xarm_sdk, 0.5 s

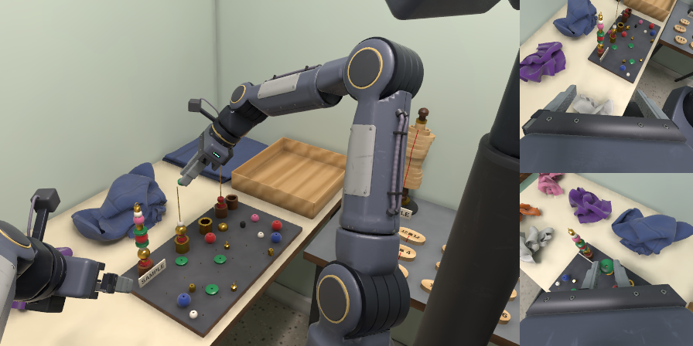R 495 -386 1007, 56 32 -77, 50 -87 0, 26. L 441 -32 1028, 18 -63 -76, -96 -27 0, 110. Camera 35 284 1489, 33 -80 -51, -91 -40 3
right.set_servo_cartesian([494.8, -385.8, 1006.9, -179.7, -40.0, 29.5])
right.set_gripper_position(200)
left.set_servo_cartesian([440.9, -31.8, 1027.9, 179.8, -40.8, -74.1])
left.set_gripper_position(850)

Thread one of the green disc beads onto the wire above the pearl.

right.set_servo_cartesian([509.2, -377.4, 999.2, -179.8, -39.9, 29.6])
right.set_gripper_position(163)
left.set_servo_cartesian([441.3, -31.8, 1027.8, 179.8, -40.8, -74.1])
